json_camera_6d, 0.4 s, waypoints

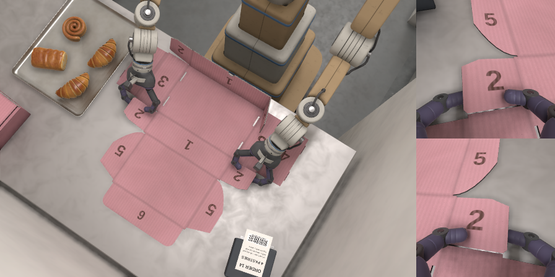R -221 -96 1408, -18 76 62, -88 -40 24, 45, tips 0 -31 130, 0 31 131. L 112 112 1359, -47 57 67, -77 -64 0, 45, tips 0 31 130, 0 -30 131. Base. Camera 1360, -1 -22 -98
{"right": {"position": [-0.221, -0.096, 1.408], "rotation": [-0.430, 0.507, -0.747, -0.884, -0.404, 0.235], "gripper": 0.045, "thumb": [0.000, -0.031, 0.130], "index": [0.000, 0.031, 0.131]}, "left": {"position": [0.112, 0.112, 1.359], "rotation": [-0.426, 0.514, -0.744, -0.771, -0.637, 0.002], "gripper": 0.045, "thumb": [0.000, 0.031, 0.130], "index": [0.000, -0.030, 0.131]}, "base": [0.000, 0.000, 0.000]}

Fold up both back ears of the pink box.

{"right": {"position": [-0.192, -0.086, 1.370], "rotation": [-0.427, 0.518, -0.742, -0.887, -0.399, 0.232], "gripper": 0.045, "thumb": [0.000, -0.032, 0.131], "index": [0.000, 0.031, 0.131]}, "left": {"position": [0.083, 0.085, 1.330], "rotation": [-0.437, 0.514, -0.738, -0.772, -0.636, 0.014], "gripper": 0.045, "thumb": [0.000, 0.031, 0.130], "index": [0.000, -0.030, 0.130]}, "base": [-0.001, 0.001, 0.000]}
